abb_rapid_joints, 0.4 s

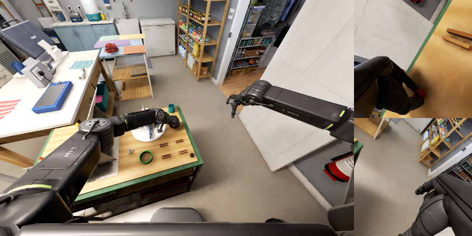R joints 85 61 -92 104 -123 58 -128, 575 -280 232, 0 0 -100, 100 0 0, 61, tips 13 -11 103, 12 89 104, 6 37 62, -8 34 56, -18 32 50. L joints 67 15 -99 54 106 -29 -63, 610 16 32, 26 4 -96, -14 99 0, 2, tips 13 -30 104, 13 -52 105, 6 -37 57, -8 -34 51, -18 -33 46. Torso joints 850. Base. Head 0 49. Camera 133 -2 667, 66 0 -75, 0 -100 0
T_ROB_R: MoveAbsJ [84.8,61.4,-92.3,103.7,-122.8,58.4,-127.7], vmax, fine, tool0;
T_ROB_R: g_MoveTo 61.2;
T_ROB_R: Set_thumb [12.9,-10.8,103.2];
T_ROB_R: Set_index [12.2,89.2,103.7];
T_ROB_R: Set_middle [5.6,36.9,62.3];
T_ROB_R: Set_ring [-8.1,33.6,55.6];
T_ROB_R: Set_little [-18.0,32.4,49.6];
T_ROB_L: MoveAbsJ [66.8,15.2,-99.2,53.7,106.1,-29.4,-63.3], vmax, fine, tool0;
T_ROB_L: g_MoveTo 1.5;
T_ROB_L: Set_thumb [12.6,-30.2,104.4];
T_ROB_L: Set_index [13.2,-51.6,105.0];
T_ROB_L: Set_middle [5.7,-37.1,56.6];
T_ROB_L: Set_ring [-8.0,-33.8,51.0];
T_ROB_L: Set_little [-17.7,-33.1,46.3];
Set_torso [850.0];
Set_base [0.0,0.0,0.0];
Set_head [-0.1,48.6];

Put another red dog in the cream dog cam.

T_ROB_R: Set_thumb [13.0,-10.9,103.3];
T_ROB_R: Set_index [12.2,89.3,104.0];
T_ROB_R: Set_middle [5.6,36.9,62.4];
T_ROB_R: Set_ring [-8.2,34.0,55.3];
T_ROB_R: Set_little [-17.7,32.4,49.1];
T_ROB_L: MoveAbsJ [71.6,13.9,-96.0,43.9,110.5,-35.8,-64.6], vmax, fine, tool0;
T_ROB_L: g_MoveTo 0.0;
T_ROB_L: Set_thumb [12.9,-35.1,103.1];
T_ROB_L: Set_index [14.0,-46.9,103.6];
T_ROB_L: Set_middle [5.6,-37.0,56.1];
T_ROB_L: Set_ring [-8.0,-34.6,49.9];
T_ROB_L: Set_little [-17.7,-33.8,46.0];
Set_base [0.0,0.1,0.0];
Set_head [0.0,48.6];
